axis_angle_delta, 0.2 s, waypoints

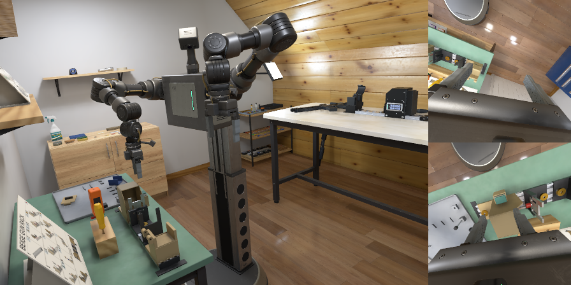R 439 8 1058, 2 1 -100, 24 97 1, 57. L 353 514 1281, 0 0 -100, 0 100 0, 110. Base. Camera 995 1217 1527, -62 -73 -27, -74 67 -9

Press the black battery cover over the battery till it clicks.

right position: 4.1 -7.8 1.2; rotation: 0.01 0.03 -1.00 30.2
left position: 0.1 0.0 0.0; rotation: 0.95 -0.11 -0.30 0.1
base: 0.0 0.0 0.0
